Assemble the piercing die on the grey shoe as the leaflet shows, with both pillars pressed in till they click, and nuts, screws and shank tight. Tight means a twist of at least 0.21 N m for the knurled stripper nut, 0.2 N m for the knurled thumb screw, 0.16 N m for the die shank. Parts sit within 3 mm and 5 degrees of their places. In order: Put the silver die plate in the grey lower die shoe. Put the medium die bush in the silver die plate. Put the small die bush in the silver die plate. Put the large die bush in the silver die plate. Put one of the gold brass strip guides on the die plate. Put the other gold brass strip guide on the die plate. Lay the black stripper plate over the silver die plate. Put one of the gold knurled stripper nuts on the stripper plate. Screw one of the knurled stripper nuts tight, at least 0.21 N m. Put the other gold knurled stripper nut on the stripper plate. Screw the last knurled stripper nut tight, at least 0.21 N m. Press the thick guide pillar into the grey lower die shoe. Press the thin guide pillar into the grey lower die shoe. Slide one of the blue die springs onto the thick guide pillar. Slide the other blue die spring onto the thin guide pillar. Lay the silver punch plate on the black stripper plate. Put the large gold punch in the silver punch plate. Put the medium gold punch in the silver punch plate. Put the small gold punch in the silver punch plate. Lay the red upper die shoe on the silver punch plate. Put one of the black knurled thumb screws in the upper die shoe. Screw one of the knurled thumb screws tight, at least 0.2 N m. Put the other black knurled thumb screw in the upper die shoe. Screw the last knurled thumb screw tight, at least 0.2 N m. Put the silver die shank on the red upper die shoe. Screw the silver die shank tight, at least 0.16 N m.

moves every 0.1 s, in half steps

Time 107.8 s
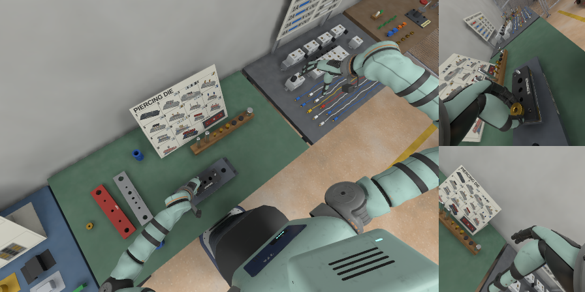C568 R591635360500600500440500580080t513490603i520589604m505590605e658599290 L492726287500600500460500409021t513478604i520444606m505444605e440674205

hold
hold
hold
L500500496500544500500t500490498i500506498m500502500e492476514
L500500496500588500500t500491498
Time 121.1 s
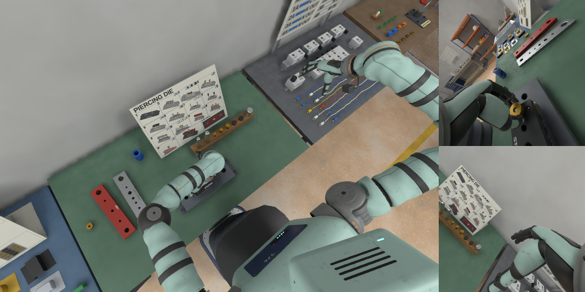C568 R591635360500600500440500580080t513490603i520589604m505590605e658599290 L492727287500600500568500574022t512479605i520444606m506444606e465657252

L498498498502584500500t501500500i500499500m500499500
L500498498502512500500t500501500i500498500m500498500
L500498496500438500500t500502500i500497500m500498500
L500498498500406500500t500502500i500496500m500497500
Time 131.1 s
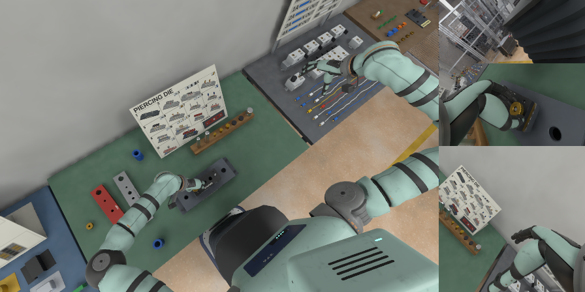C568 R591635360500600500440500580080t513490603i520589604m505590605e658599290 L491727287499600500402499482023t513478604i520442605m505443605e440654225

L500496498500598500500t500495499i499503499
L502496500500602500500e551506570
L502496498500602500500
L500496496498602500500
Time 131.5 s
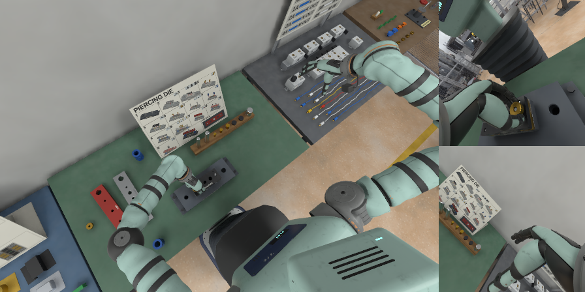C568 R591635360500600500440500580080t513490603i520589604m505590605e658599290 L492727287500600501416500554022t514477604i520442605m505443605e450657239

L500496496498602502500
L500496498500602502500e556490552
L500498498500600502500
L498496496500602502500
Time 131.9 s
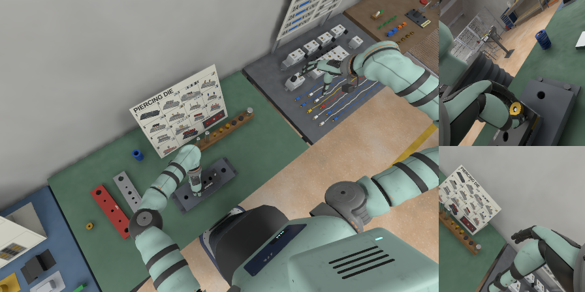C568 R591635360500600500440500580080t513490603i520589604m505590605e658599290 L492727287500600500477500597022t514478604i519442605m505443605e461656250

L498496496500602502500
L500498498500602502500
L498498498500600502500
L498498496500600500500t499496499i500501500m500502499
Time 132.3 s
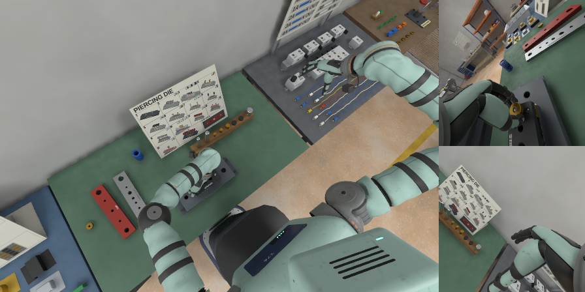C568 R591635360500600500440500580080t513490603i520589604m505590605e658599290 L492727287500600500552500586022t513478604i519443605m505443605e466656253

L498498496500600500500t500499500m500501500
L498496498500586502500t501500500i500499500m500499500
L500498498500514502500t500501500i500498500m500498500
L500498496502438500500t500501500i500497500m500498500
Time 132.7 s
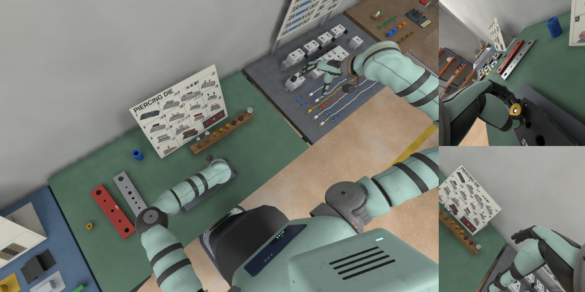C568 R591635360500600500440500580080t513490603i520589604m505590605e658599290 L492727287499600500586501551025t514480605i519442605m505442605e464659251

L500496498502404500500t499502500i500497500m500497500
L500496498500398500500t500502500m500497500
L500496498500398498500t500502500m500497500
L498496496502398498500
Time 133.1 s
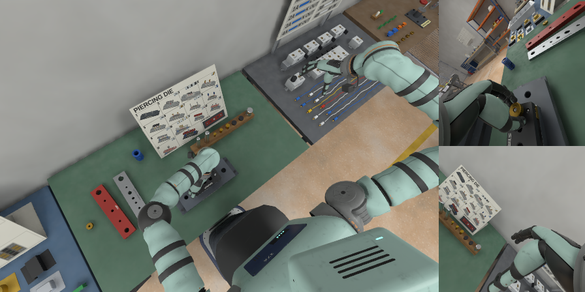C568 R591635360500600500440500580080t513490603i520589604m505590605e658599290 L492727287500600500529500596030t513482605i519439605m505439605e466655253

L498498496502398500500t499501500i500499501
L500498496500400500500t499501500
L500496498500400498500
L500498498500400498500
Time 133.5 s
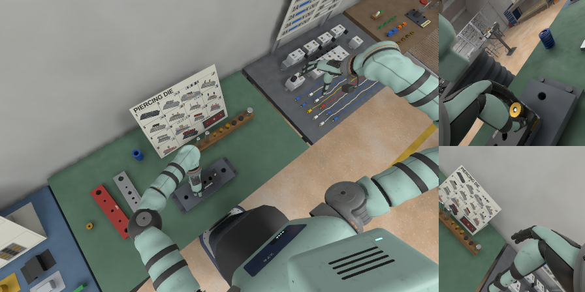C568 R591635360500600500440500580080t513490603i520589604m505590605e658599290 L492727287499600500454500589032t513483605i519438606m505438605e459655248

L500498496502398498500
L498498496502398500500
L498498496502400500500e445498436
L500498496502400498500t500497500i501504500m500503500
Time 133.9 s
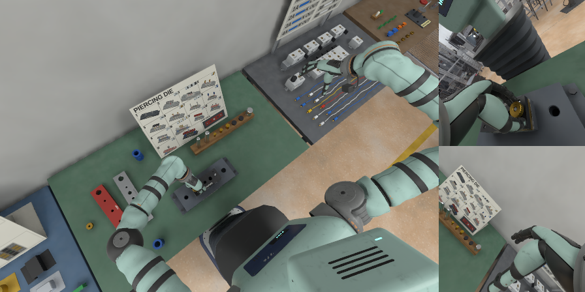C568 R591635360500600500440500580080t513490603i520589604m505590605e658599290 L492727287498600500405498532032t513483605i519438606m505438605e447656235

L500496496502398498500t500494500i501506500m500505500
L500496496502406498500i500506500m500505500e463480442
L500496496502442496500t500495500i500507500m500505500
L502496498502480498500t500498500i499501499m500505500
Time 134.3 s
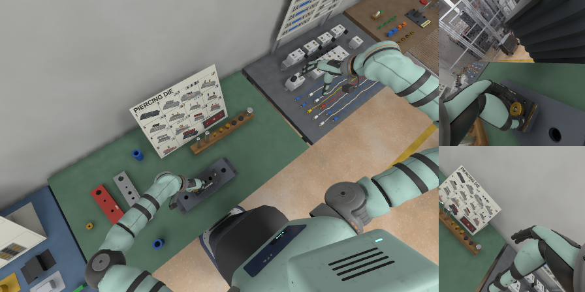C568 R591635360500600500440500580080t513490603i520589604m505590605e658599290 L492727287499600500404499470024t512479605i521443606m505443605e439653224

Lt501496499i499504499m500501499
Lt502494499m500501499
L498498496500508498500m500500499
L498498496500542500500t501495499
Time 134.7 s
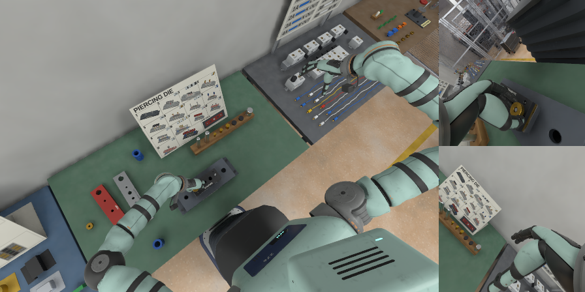C568 R591635360500600500440500580080t513490603i520589604m505590605e658599290 L492727287500600500404500471023t513478605i520443606m505443605e439653224

L500498496500580500500
L500498498500598500500i500505499e541514560
L500496498500600500500m500502500
L500496498500600502500t499495499
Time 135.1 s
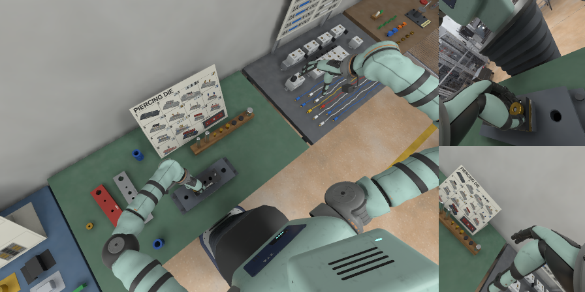C568 R591635360500600500440500580080t513490603i520589604m505590605e658599290 L492727287500600500407500537022t514478605i520443606m505443605e447657235

L500498498500602502500m500503499e559496569
L500498498500602502500
L500496498500600502500
L500496498500600502500
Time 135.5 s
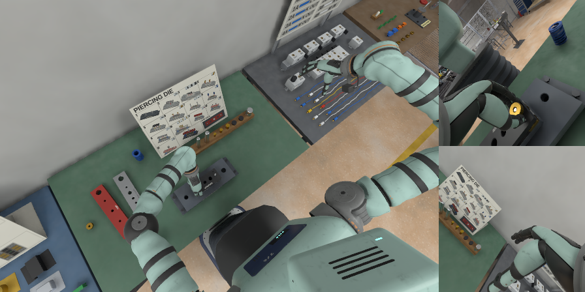C568 R591635360500600500440500580080t513490603i520589604m505590605e658599290 L492727287501600500459500591022t513478605i521444606m505443605e459656248

L500498498500602502500
L500498498500602502500
L500496498500602502500
L498496498500600502500
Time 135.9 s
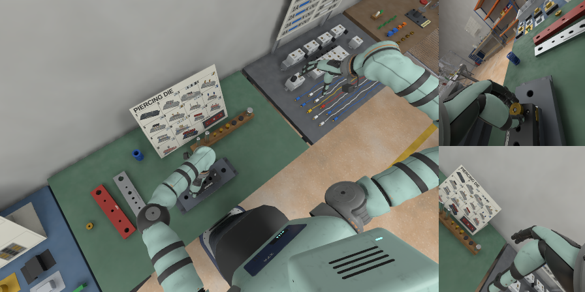C568 R591635360500600500440500580080t513490603i520589604m505590605e658599290 L492727287501600500534500594022t513478605i521444606m505443605e465656253

L498498496502600502500t499496499i499503499m500501500
L500498496502600502500t500499500i500501500
L500496498500586502500t501500500i500499500m500499500
L500496498500514500500t500501500i500498500m500499500
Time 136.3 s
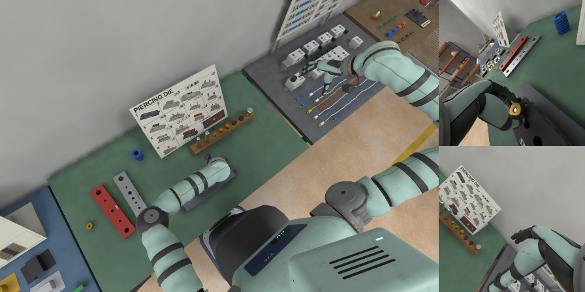C568 R591635360500600500440500580080t513490603i520589604m505590605e658599290 L492727287500600500588500547023t513479605i521444606m505443605e463660250

L498498496500438500500t500502500i500497500m500498500
L500498498500406500500t500502500i500497500m500497500
L500498500502398500500t500504500i500494500m500495500
L500496498502398500500t500503500m500497500
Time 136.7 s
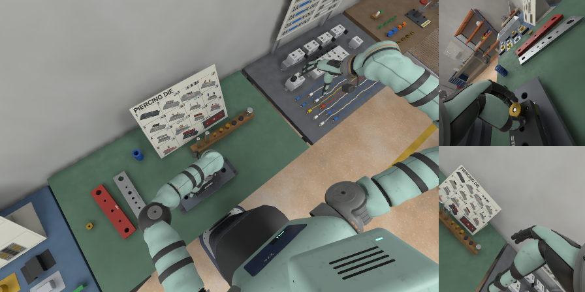C568 R591635360500600500440500580080t513490603i520589604m505590605e658599290 L492728287500600500547500588030t513482605i520440606m505439605e466656253

L498496496500400500500i500497500
L498496496500398500500
L500496496502398500500i500501500
L500498496502400498500
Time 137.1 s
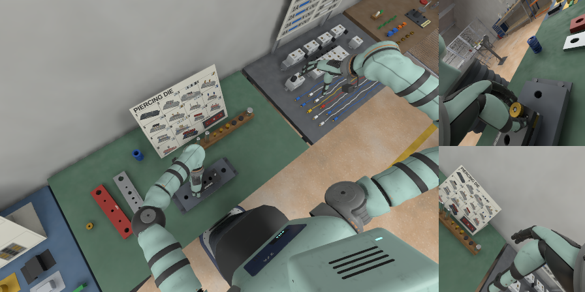C568 R591635360500600500440500580080t513490603i520589604m505590605e658599290 L492727287499600500472499596034t513484605i520437606m505438605e461655250

L500498496500400498500
L500498496500400498500
L498498496502400498500e443502440
L498498496502398500500t500499500
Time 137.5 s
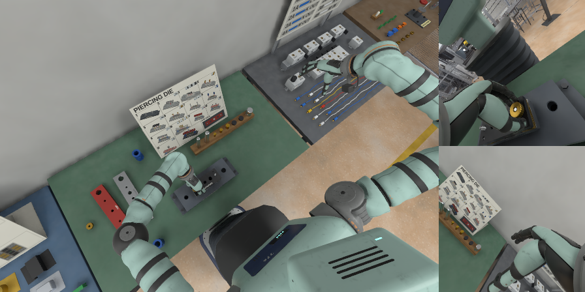C568 R591635360500600500440500580080t513490603i520589604m505590605e658599290 L492727287499600500413499550034t513484605i520438606m505438605e450656239

L500498496502398500500t500496500i500505500m500503500
L500496496502400498500t500494500i500507500m500505500e455488434
L500496496502406498500t500494500i500507500
L500496496502442498500t500494500i499507500m500505500
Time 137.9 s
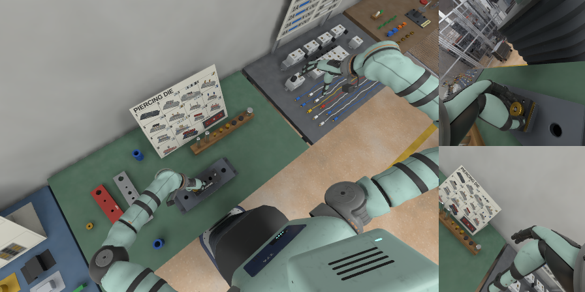C568 R591635360500600500440500580080t513490603i520589604m505590605e658599290 L492727287499600499403498477025t513479605i521442606m505442605e440653225

L500496498502480498500t500497500i499502499m500505500
L500498498i499504499m500501500
Lt501493498i499506498m500502499
L500498498502508500500t501492498
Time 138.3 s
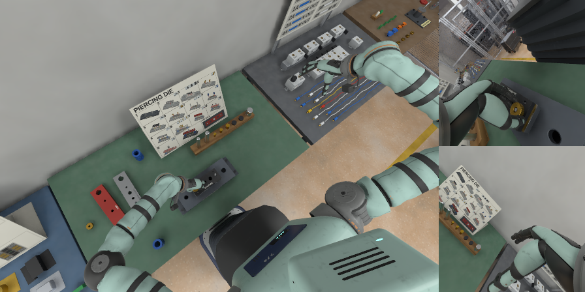C568 R591635360500600500440500580080t513490603i520589604m505590605e658599290 L492727287499600500405499469023t512479605i520444606m505443606e439653223

L498498496500542500500
L498498496500580500500
L500498498500598500500
L500498500500600500500e551504572
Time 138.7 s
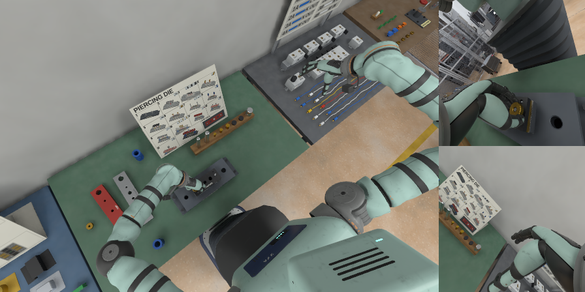C568 R591635360500600500440500580080t513490603i520589604m505590605e658599290 L492727287500600500402500519022t513478605i520444606m505443605e444657231

L500496498500602500500
L500496498500602502500
L500498498500600502500
L500498498500600502500
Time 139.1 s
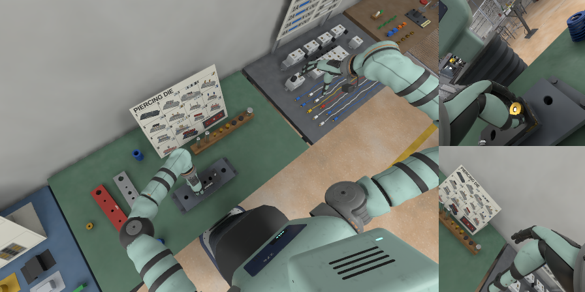C568 R591635360500600500440500580080t513490603i520589604m505590605e658599290 L492727287501600501442500582022t513478605i521444606m505443605e456657245

L500498498500602504500e552490546
L500496498500602504500
L500496498500600502500
L498498496500600502500t499494499m500503499
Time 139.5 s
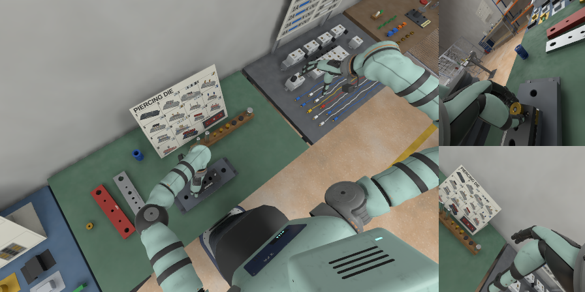C568 R591635360500600500440500580080t513490603i520589604m505590605e658599290 L492727287501600500515500599022t513478605i521444606m505443605e465656252

L498498496500602502500
L500498496500602502500t499495499i500504499m500502499
L500498498500600502500t500498500i500501500m500501500
L500498498500586500500t501500500i500499500m500499500
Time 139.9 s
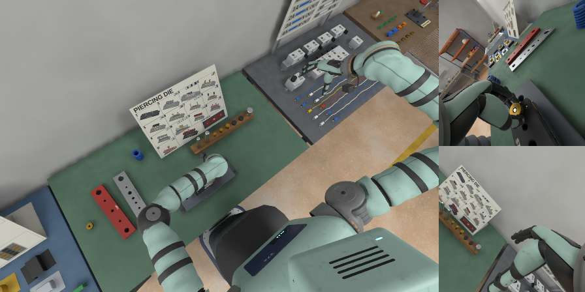C568 R591635360500600500440500580080t513490603i520589604m505590605e658599290 L492728287500600500580500560022t513479605i521445606m505443605e465658252

L500498496502514500500t501501500i500497500m500498500
L498498496502438500500t500501500i500497500m500497500
L500498498500406500500t500502499i500497500m500497500
L500496500500398500500t500504499i500494500m500495500
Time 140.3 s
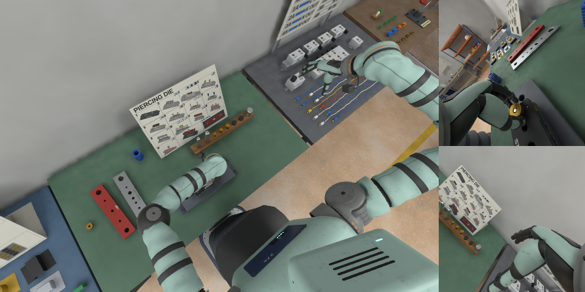C568 R591635360500600500440500580080t513490603i520589604m505590605e658599290 L492728287500600500564500577027t513481605i521442606m505441605e466656253

L500496498500396500500i500496500m500497500
L498496496502398500500t500502500
L498496496502400500500i499500500m501500500
L498496496500400500500
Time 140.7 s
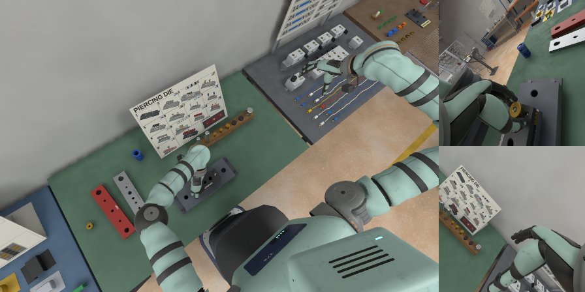C568 R591635360500600500440500580080t513490603i520589604m505590605e658599290 L492728287499600500491500600034t513484604i520438606m505438605e463655252

L500498496500398498500
L500498496502398498500
L500498498502400500500t499500500
L498498496500400498500
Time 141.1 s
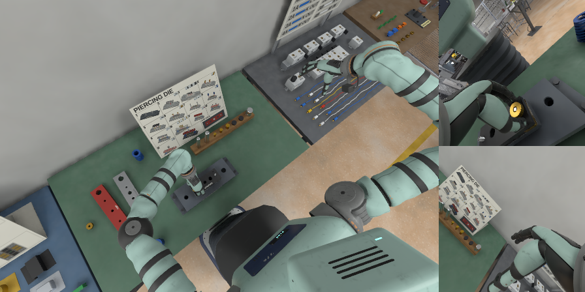C568 R591635360500600500440500580080t513490603i520589604m505590605e658599290 L492728287499600500424499565033t513484605i520438606m506438605e453656242

L500498496502398498500
L500496496502398498500t500497500i500504500m500503500e449494432
L498496496502400498500t500495500i500506500m500505500
L500498496502406498500t500495500i500506500m500505500
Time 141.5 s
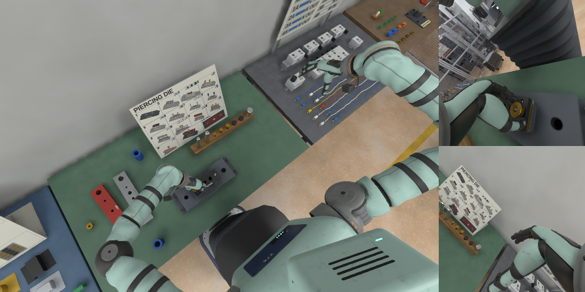C568 R591635360500600500440500580080t513490603i520589604m505590605e658599290 L491727287499600500400499494029t513482605i520441606m506440605e442655228

L502498496502442498500t500495500i500507500m500505500
L500496496502480498500t500495500i500501499m500505500
Lt501497499i500503499m500501499
Lt501494498i499504498m499503498
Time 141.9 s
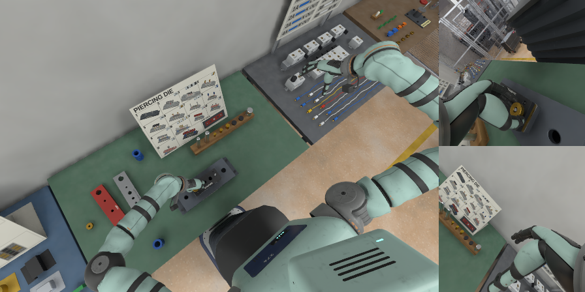C568 R591635360500600500440500580080t513490603i520589604m505590605e658599290 L492727287500600500405500469024t512479605i520443606m506443606e439654223

L500498498500508500500t501493498i499506499
L500498498500542500500t501490498i499506499m499505499
L500496498500578500500i499507499m500504499e530514548
L500498498500594500500m500504499
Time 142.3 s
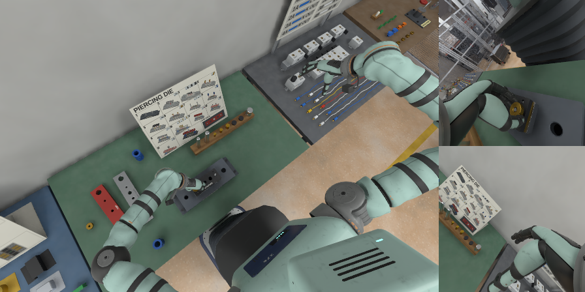C568 R591635360500600500440500580080t513490603i520589604m505590605e658599290 L492728287500600500400500499022t513478604i520443606m505444605e442656228

L500498498500598500500
L500496498500600502500
L498496496500600502500e557494568
L498496496500598502500
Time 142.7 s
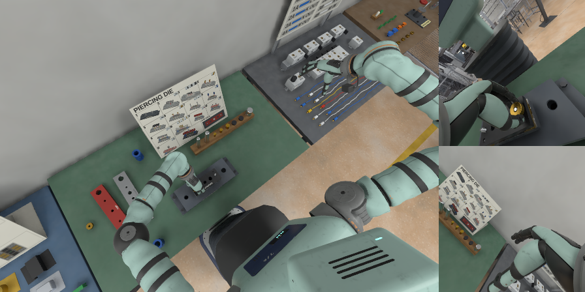C568 R591635360500600500440500580080t513490603i520589604m505590605e658599290 L492728287501600500427500568022t513478604i520443606m505444605e453657242

L498498498500598502500
L498498498500598502500t499494498i500506498m501502499
L498496498500598502500t498493498i499507498m501503499
L498496498500598502500t497493498
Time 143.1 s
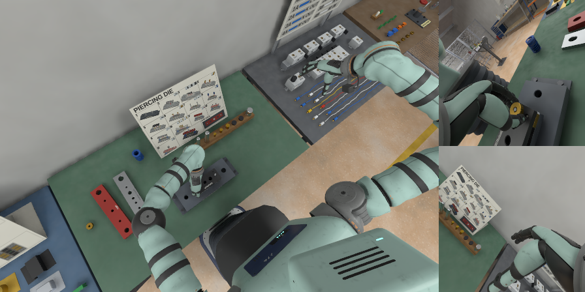C568 R591635360500600500440500580080t513490603i520589604m505590605e658599290 L492728287501600500493500600021t514478604i520444606m505444605e463656251

L498496498500598502500t498491498m500504499
L498498498500598502500t498491498
L502498498502592502500m500505498
L504496496502556502500t496492498i500505499
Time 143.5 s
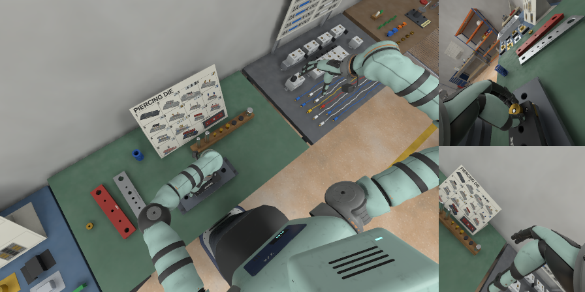C568 R591635360500600500440500580080t513490603i520589604m505590605e658599290 L491728287500600500561500579020t516477604i519445605m505443605e466657252

L502496496500518500500
L502498496500502500500t493492498
hold
Lt494494498i499503499m500504499
Lt498498500i500501500m500501500
Lt500501500i500499500m500499500
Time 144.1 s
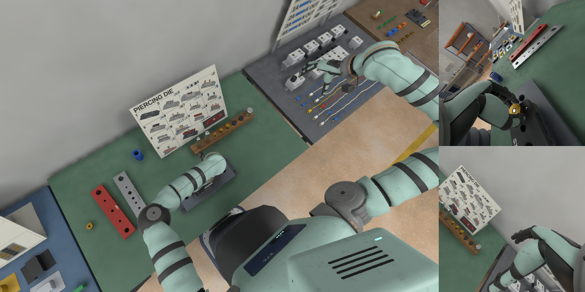C568 R591635360500600500440500580080t513490603i520589604m505590605e658599290 L491728287499600500568500574021t517478604i520445606m505443605e466658252

Lt500502500i500499500m500499500
Lt500502500i500498500m500498500
Lt499502500i500498500m500498500
Lt499504500i500494500m500495500
Lt498504500m500497500
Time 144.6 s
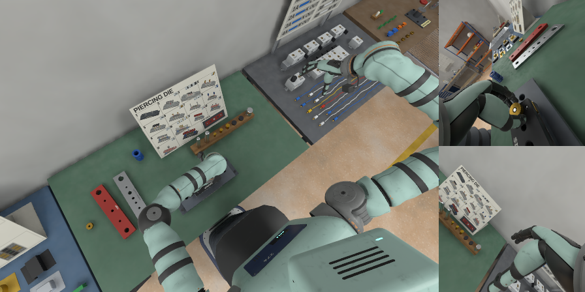C568 R591635360500600500440500580080t513490603i520589604m505590605e658599290 L492728287500600500568500574027t516480605i520441606m505440605e466658252

Lt497503500
hold
L500496496500498500500
L502498494500484500500t499500500
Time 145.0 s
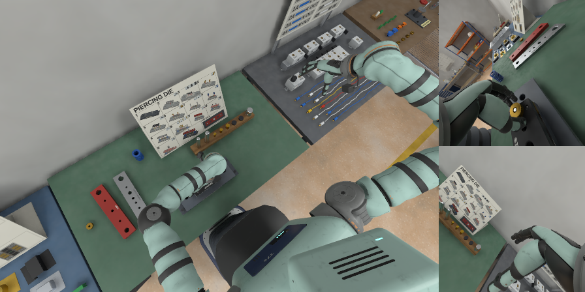C568 R591635360500600500440500580080t513490603i520589604m505590605e658599290 L492728287500600500566500575033t514483605i520437606m505438605e466657252

L502498492502464500500
L502498494502438500500
L500498496500416500500
L500498498500406498500
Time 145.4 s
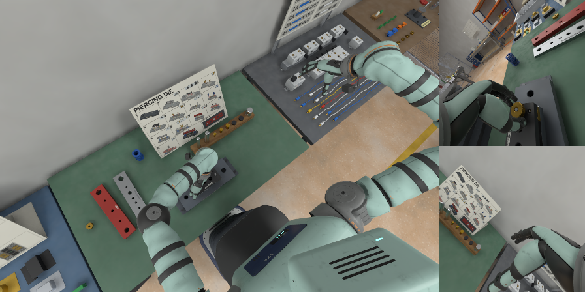C568 R591635360500600500440500580080t513490603i520589604m505590605e658599290 L492728286499600500520500598033t513483605i520437606m505438605e465656253

L500498498502404498500
L498498496502404500500
L498496496500404500500
L500496496500404498500e456502462
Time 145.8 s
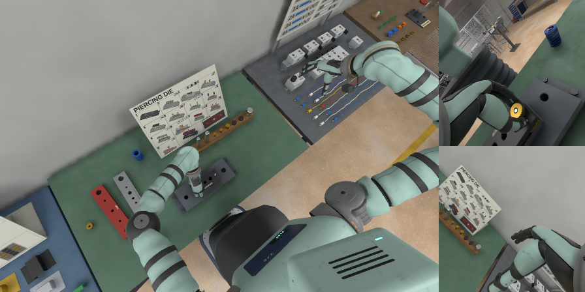C568 R591635360500600500440500580080t513490603i520589604m505590605e658599290 L492728286499600500449499586033t513483605i520437606m505438605e459657247

L500498496502404498500
L500498496502404498500
L498498496502404498500e447502440
L498498496502404498500
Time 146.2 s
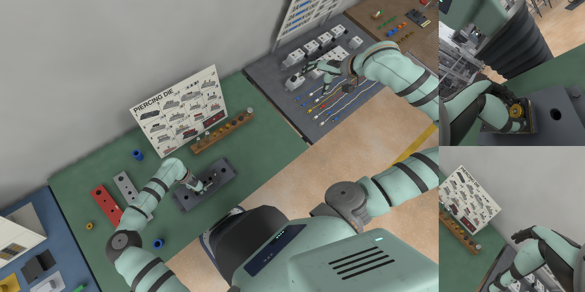C568 R591635360500600500440500580080t513490603i520589604m505590605e658599290 L492728286499600500404499529033t513483605i520437606m505438605e447657236

L500496496502412498500
L500496496502446498500
L500498496502482498500
hold
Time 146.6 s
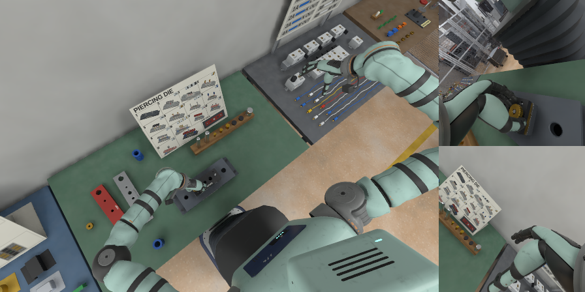C568 R591635360500600500440500580080t513490603i520589604m505590605e658599290 L492728286500600500400500496033t513483605i520437606m505438605e441656227

Lt500497500i500504500m500503500
L500496498500500500500t500495500i500507500m500505500
Lt500495500m500505500
Lt499500500i500507500m500505500
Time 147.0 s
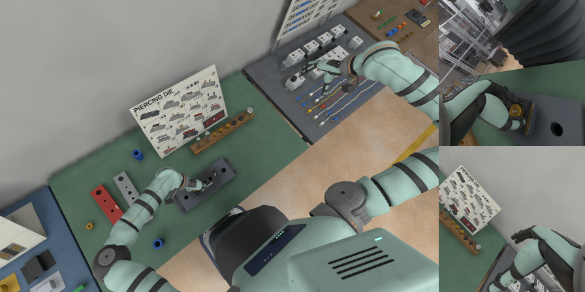C568 R591635360500600500440500580080t513490603i520589604m505590605e658599290 L492728286500600500400500496025t513481605i520444606m505443605e441656227

Li500507500m500505500
Li500507500m500505500
L500498498t500493499i499504499m500503499
Lt502480494i498508496m500507496
